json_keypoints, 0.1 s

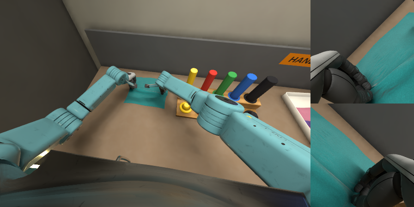R 589 34 815, -5 0 -100, 100 -6 -5, 5, tips 16 37 123, 21 56 125, 4 57 124. L 591 223 833, 2 0 -100, -100 6 -2, 0, tips 16 -38 123, 20 -53 125, 4 -54 124. Base. Head 9 57. Camera 117 10 1412, 53 8 -84, 15 -99 0
{"right": {"points": [595.8, 33.1, 934.5, 576.7, 34.2, 815.4, 601.7, 32.8, 814.0], "thumb": [15.5, 36.6, 123.3], "index": [20.7, 56.2, 124.5], "middle": [4.1, 57.1, 124.4]}, "left": {"points": [588.0, 224.0, 952.7, 580.8, 223.9, 832.5, 600.7, 222.8, 833.0], "thumb": [15.6, -38.4, 123.3], "index": [20.5, -53.1, 125.0], "middle": [4.3, -53.7, 124.4]}, "base": [0.0, 0.0, 0.000], "head": [0.149, 1.001]}

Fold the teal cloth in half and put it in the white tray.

{"right": {"points": [597.6, 32.8, 932.5, 577.1, 34.0, 813.5, 604.7, 32.5, 811.9], "thumb": [15.5, 35.3, 123.9], "index": [20.7, 57.6, 125.2], "middle": [4.1, 57.2, 125.3]}, "left": {"points": [588.1, 224.2, 952.6, 580.9, 224.1, 832.4, 600.8, 223.0, 832.8], "thumb": [15.8, -44.6, 121.3], "index": [20.5, -48.1, 123.0], "middle": [4.4, -52.9, 123.9]}, "base": [0.0, -0.1, 0.000], "head": [0.147, 1.001]}
